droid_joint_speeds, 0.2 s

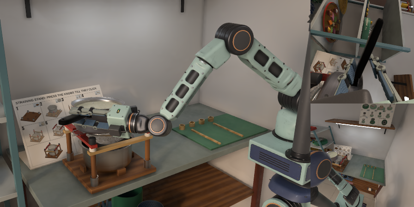R joints -74 47 0 95 43 -61 -140, 398 681 1159, 79 61 0, -27 34 90, 39. Torso joints 424. Base. Camera -587 1080 1551, 77 -56 -32, -58 -81 1

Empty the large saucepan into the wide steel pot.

[0.02, 0.00, 0.04, -0.03, 0.04, -0.01, 0.12, 1.00, 0.000, 0.000, 0.000, 0.00]
